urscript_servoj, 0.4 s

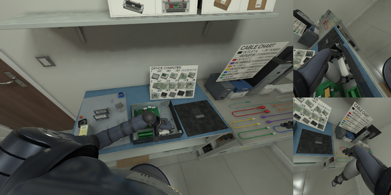R joints 82 102 -73 129 -101 64 -149, 410 -410 374, 0 0 -100, 100 0 0, 96, tips 15 -12 123, 21 106 124, 4 106 125, -13 107 122, -28 104 102. L joints 11 21 -43 111 32 -68 -14, 397 11 76, 1 1 -100, -49 87 0, 66, tips 15 -7 124, 24 -88 125, 6 -88 125, -11 -43 57, -22 -42 51. Torso joints 820. Base. Camera 122 28 728, 60 24 -76, 37 -93 0
servoj([1.4338, 1.7717, -1.2716, 2.2512, -1.7664, 1.1162, -2.5935]) # right
rq_move(0) # right
set_thumb([0.015, -0.012, 0.123]) # right
set_index([0.021, 0.106, 0.124]) # right
set_middle([0.004, 0.106, 0.125]) # right
set_ring([-0.013, 0.107, 0.122]) # right
set_little([-0.028, 0.104, 0.102]) # right
servoj([0.1995, 0.3617, -0.7463, 1.9299, 0.5502, -1.1830, -0.2394]) # left
rq_move(80) # left
set_thumb([0.015, -0.007, 0.124]) # left
set_index([0.024, -0.088, 0.125]) # left
set_middle([0.006, -0.088, 0.125]) # left
set_ring([-0.011, -0.043, 0.057]) # left
set_little([-0.022, -0.042, 0.051]) # left
set_torso([0.820])
set_base([0.000, 0.000, 0.0000])

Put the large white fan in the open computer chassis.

servoj([0.1942, 0.3607, -0.7499, 1.9110, 0.5478, -1.1624, -0.2489]) # left
set_thumb([0.015, -0.005, 0.124]) # left
set_ring([-0.011, -0.043, 0.056]) # left
set_little([-0.021, -0.042, 0.052]) # left
set_base([0.000, 0.000, 0.0001])
